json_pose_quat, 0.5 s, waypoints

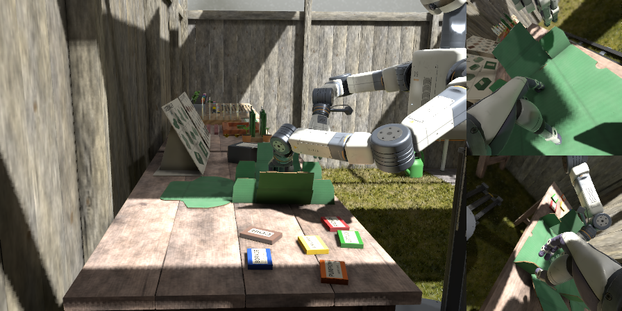R 425 -128 109, 21 -2 -98, 8 100 0, 25, tips 15 27 124, 24 67 126, 6 67 125, -10 40 66, -21 39 59. L 562 2 15, 1 -4 -100, 8 100 -4, 96, tips 15 13 123, 23 -106 124, 7 -105 126, -10 -40 66, -21 -39 60. Base. Camera 789 1378 428, -4 -98 -21, -100 4 0
{"right": {"position": [0.425, -0.128, 0.109], "rotation": [0.107, 0.040, 0.993, -0.006], "gripper": 0.025, "thumb": [0.015, 0.027, 0.124], "index": [0.024, 0.067, 0.126], "middle": [0.006, 0.067, 0.125], "ring": [-0.010, 0.040, 0.066], "little": [-0.021, 0.039, 0.059]}, "left": {"position": [0.562, 0.002, 0.015], "rotation": [0.007, 0.040, 0.999, -0.020], "gripper": 0.096, "thumb": [0.015, 0.013, 0.123], "index": [0.023, -0.106, 0.124], "middle": [0.007, -0.105, 0.126], "ring": [-0.010, -0.040, 0.066], "little": [-0.021, -0.039, 0.060]}, "base": [0.000, 0.000, 0.000]}

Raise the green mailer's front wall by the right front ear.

{"right": {"position": [0.431, -0.129, 0.106], "rotation": [0.106, 0.040, 0.994, -0.005], "gripper": 0.024, "index": [0.024, 0.066, 0.125], "middle": [0.006, 0.067, 0.126], "little": [-0.021, 0.039, 0.060]}, "left": {"position": [0.562, 0.003, -0.002], "rotation": [-0.001, 0.039, 0.999, 0.002], "thumb": [0.014, 0.010, 0.124], "index": [0.023, -0.105, 0.124], "middle": [0.003, -0.111, 0.126]}}
